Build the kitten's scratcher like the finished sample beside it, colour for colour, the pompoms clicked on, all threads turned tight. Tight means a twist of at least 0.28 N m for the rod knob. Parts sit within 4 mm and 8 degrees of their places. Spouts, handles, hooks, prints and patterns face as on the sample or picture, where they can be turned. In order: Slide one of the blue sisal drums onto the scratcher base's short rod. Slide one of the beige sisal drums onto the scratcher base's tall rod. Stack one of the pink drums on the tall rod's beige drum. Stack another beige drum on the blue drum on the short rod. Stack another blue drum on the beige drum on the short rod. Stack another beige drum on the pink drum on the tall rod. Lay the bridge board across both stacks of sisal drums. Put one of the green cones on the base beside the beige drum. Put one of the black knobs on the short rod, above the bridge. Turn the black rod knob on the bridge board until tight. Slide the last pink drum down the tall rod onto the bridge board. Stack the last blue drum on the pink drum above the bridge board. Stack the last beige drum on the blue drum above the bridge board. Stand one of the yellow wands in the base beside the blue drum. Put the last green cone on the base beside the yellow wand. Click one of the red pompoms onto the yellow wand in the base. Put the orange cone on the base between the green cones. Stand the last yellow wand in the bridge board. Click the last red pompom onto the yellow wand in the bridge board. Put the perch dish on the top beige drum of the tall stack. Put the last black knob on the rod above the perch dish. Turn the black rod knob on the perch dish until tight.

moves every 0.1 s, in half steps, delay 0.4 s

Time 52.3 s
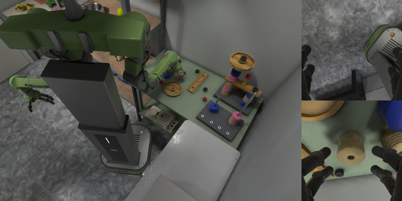C557 R545780502534590525440500580065t518459646i518540646m482541646r482459647e482717422 L299762416500600500591500541126t518574647i518426647m482426647r482574647e375708423

hold
hold
R498498499
hold
Rt500506500i500494500m500494500r500506500
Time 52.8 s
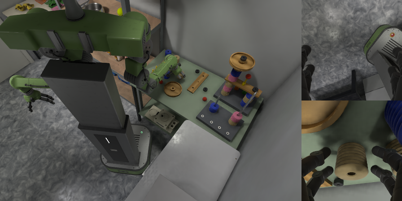C557 R546790502534591525440500580065t518459646i518540646m482541646r482459647e483718423 L299762416500600500591500541126t518574647i518426647m482426647r482574647e375708423

R501502498t500511500i500489500m500489500r500511500
Rt500512500i500488500m500488500r500512500
Rt500501500i500498500m500498500r500502500
Rt500500499i500497499m500494499r500506499
Rt500504498i500492497m500488497r500512497
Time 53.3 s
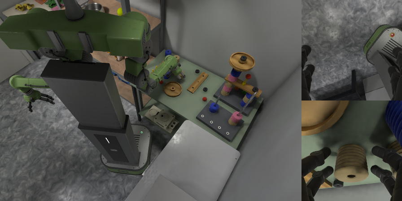C557 R545790502534590525440500580063t518460647i518539646m482540646r482460647e483718423 L299762416500600500591500541126t518574647i518426647m482426647r482574647e375708423

Rt500507498i500489497m500486497r500514497
Rr500514497
Rt500502500i500497500
R501500498
hold
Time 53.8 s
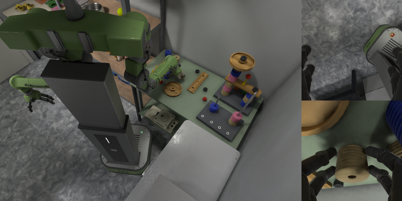C557 R546790502534590525440500580043t518470646i518528645m482535646r482466647e483718423 L299762416500600500591500541126t518574647i518426647m482426647r482574647e375708423

hold
R501500498
hold
R501496498
R501476498502502501500
R505454494502504501500
R516438475500508500500
R528430452500510500500
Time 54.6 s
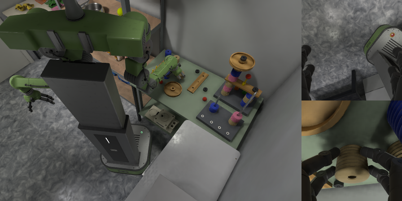C557 R546791502534590525440500580031t518475645i518521644m482534646r482466646e483718423 L299762416500600500591500541126t518574647i518426647m482426647r482574647e375708423

R539430436500514500500
R544432427500514500500
R547438424500516500500
R549440421498516499500
R550442419497516500500
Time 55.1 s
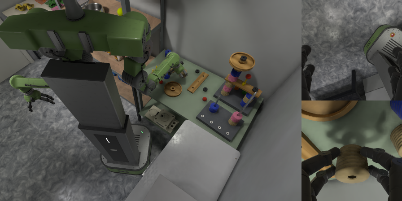C557 R550777496535590524445499583031t518475645i518521644m482534646r482466646e482717420 L299762416500600500591500541126t518574647i518426647m482426647r482574647e375708423

R550442419497514500500
R550444419500514500500
R552444418500516500500
R550446417498516499500
R552446418497516500500
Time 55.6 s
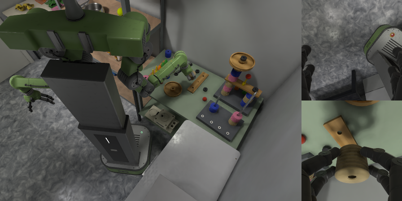C557 R562762476538591519456499590031t518475645i518521644m482534646r482466646e480715415 L299762415500600500591500541126t518574647i518426647m482426647r482574647e375708423

R552448418497514500500
R553448416498514499500
R552450415500516500500
R552452415500516500500
R554452415498516499500
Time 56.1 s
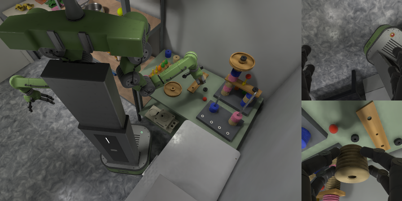C557 R575748455540591514468499595031t518475645i518521644m482534646r482466646e482713416 L299762415500600500591500541126t518574647i518426647m482426647r482574647e375708423

R553456416498514499500
R552462418497514500500
R545474426499514502500
R533496446500510500500
R518516470
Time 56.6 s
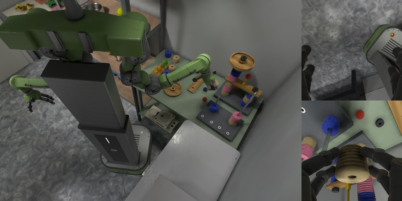C557 R589735433542590509481499598031t518475645i518521644m482534646r482466646e492710416 L299762415500600500591500541126t518574647i518426647m482426647r482574647e375708423

R505518488498502499500
R498508499
hold
hold
hold
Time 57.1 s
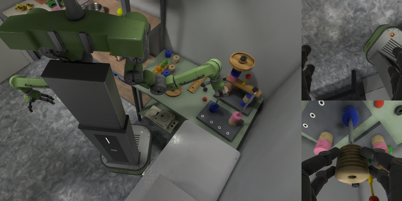C557 R598734420542591506488499599031t518475645i518521644m482534646r482466646e501707414 L299762415500600500591500541126t518574647i518426647m482426647r482574647e375708423

hold
R498510499
R498522499
R498530499
R497532500
R497544500
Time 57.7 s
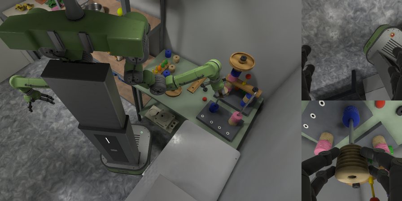C557 R597734420542591505489500599031t518475645i518521644m482534646r482466646e500707414 L299762415500600500591500541126t518574647i518426647m482426647r482574647e375708423

R498556499
R500572500
R500586500
R498590499
R498584499
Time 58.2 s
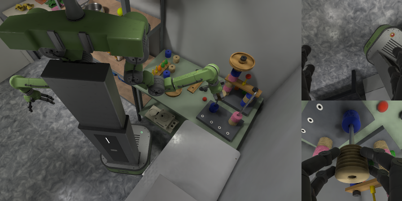C557 R597744419542591505489500599031t518475645i518521644m482534646r482466646e498710414 L299762415500600500591500541126t518574647i518426647m482426647r482574647e375708423

R500564500
R499546502
R500524500
R498508499
hold
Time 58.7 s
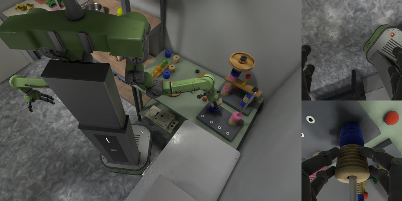C557 R597765419542591505489500599031t518475645i518521644m482534646r482466646e495714413 L299762415500600500591500541126t518574647i518426647m482426647r482574647e375708423

hold
R500498500r500513498
Rt500496501i500504501m500491499r500508499
Rt500490501i500513502m500499500r500499500
Rt500486501i500518502m500506500r500494500
Rt500489501i500515501m500507500r500493500
Rr500494500
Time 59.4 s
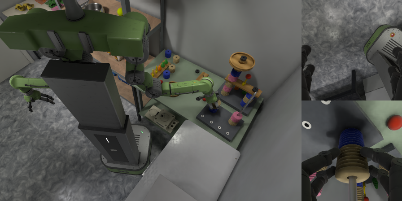C557 R597769419542591505489500599031t518475645i518521644m482534646r482466646e494715413 L299762415500600500591500541126t518574647i518426647m482426647r482574647e375708423

Rm500503500r500497500
R497494500
R490478499
R479462500
R462450510500494500500
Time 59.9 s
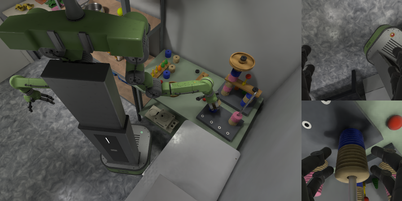C557 R597769419542591505489500599064t518460647i518540646m482541646r482459646e494715413 L299762415500600500591500541126t518574647i518426647m482426647r482574647e375708423

R447448525500486500500
R431466549500478500500
R423488571500472500500
R421504583500470500500
R423508584500470500500
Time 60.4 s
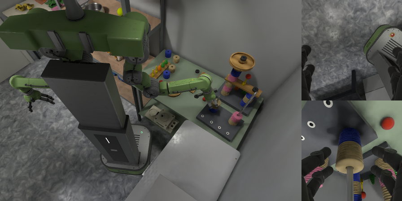C557 R592761421542590506486500599065t518459647i518540646m482541646r482459646e490715413 L299762415500600500591500541126t518574647i518426647m482426647r482574647e375708423

R423514584502470501500
R424516585502470501500
R426518584502470501500
R427520585502468501500
R427520585502468501500
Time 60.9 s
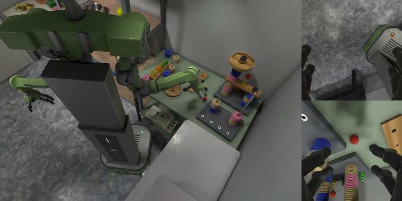C557 R572759440540590515463501593065t518459647i518540646m482541646r482459646e475715412 L299762415500600500591500541126t518574647i518426647m482426647r482574647e375708423

R427522585502470501500
R427522585502470501500
R429524586502470501500
R429526586502470501500
R429528586502470501500
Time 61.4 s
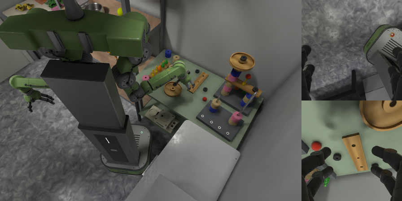C557 R553764462534591525440501580065t518459647i518540646m482541646r482459646e466715407 L299762415500600500591500541126t518574647i518426647m482426647r482574647e375708423

R430530585502468501500
R430530585502468501500
R434534580502470501500
R440536573502474501500
R456536554502480501500
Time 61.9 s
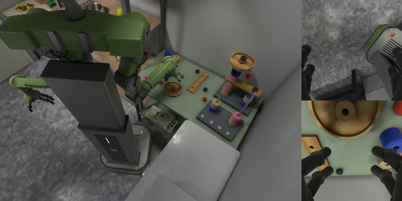C557 R534770484527591533421501561065t518459647i518540646m482541646r482459646e468716404 L299762415500600500591500541126t518574647i518426647m482426647r482574647e375708423

R473530535502484501500
R489518516
hold
hold
R501502498
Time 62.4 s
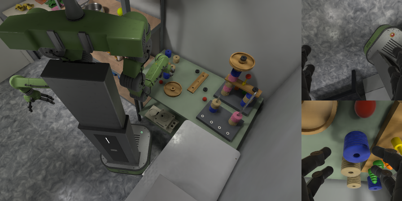C557 R519779501518591538409501542065t518459647i518540646m482541646r482459646e474717408 L299762416500600500591500541126t518574647i518426647m482426647r482574647e375708423

R501520498
R501538498
R501546498
R501542498
R501526498
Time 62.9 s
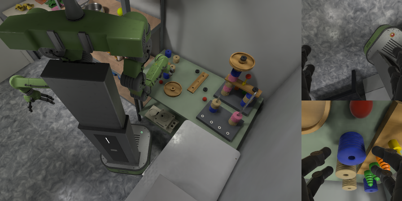C557 R518781502517591539408500540065t518459647i518540646m482541646r482459646e475718409 L299762415500600500591500541126t518574647i518426647m482426647r482574647e375708423

R501510498
hold
hold
R498500499t500503500i500497500m500497500r500503500
R500502500t500508500i500491500m500492500r500508500
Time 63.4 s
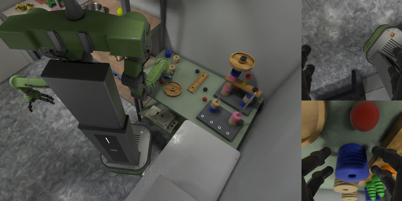C557 R519790502517591539408500540065t518459647i518540646m482541646r482459646e475719410 L299762416500600500591500541126t518574647i518426647m482426647r482574647e375708423

Rt500512500i500488500m500488500r500512500
Rt500504500i500498500m500496500r500504500
Rt500502499i500496499m500495499r500505499
Rt500504498i500492498m500489498r500511498
Rt500508498i500487497m500484497r500515497
R501492498i500490498r500515497
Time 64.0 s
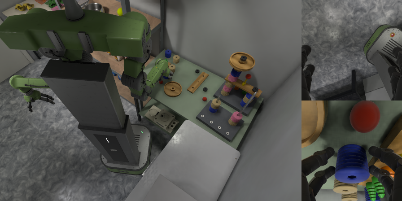C557 R519791502517591539408500540050t518467647i518533646m482536647r482464647e475719410 L299762415500600500591500541126t518574647i518426647m482426647r482574647e375708423

R501472496
R509450489501504498500t500501500
R528436471501512498500
R544432451500518500500
R557434436500522500500
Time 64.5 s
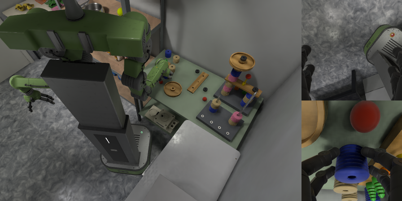C557 R519790502517591539408500540030t518475645i518521644m482534646r482465646e475719410 L299762416500600500591500541126t518574647i518426647m482426647r482574647e375708423

R563438433500522500500
R565442430500522500500
R570446428500522500500
R571448426500522500500
R570448428498522499500
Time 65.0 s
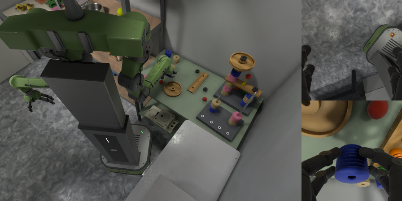C557 R525777495521590538412500548028t518476645i518520643m482534646r482465646e472717405 L299762416500600500591500541126t518574647i518426647m482426647r482574647e375708423

R568450427497522500500
R571450426497524500500
R572450425498524499500
R572450425498522499500
R572452425500522500500
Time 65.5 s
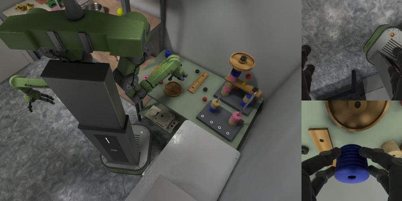C557 R544761475528590533424499565028t518476645i518520643m482534646r482465646e468715406 L299762415500600500591500541126t518574647i518426647m482426647r482574647e375708423

R573454423500522500500
R573454423498522499500
R571456424497522500500
R569456425497524500500
R572456425498524499500
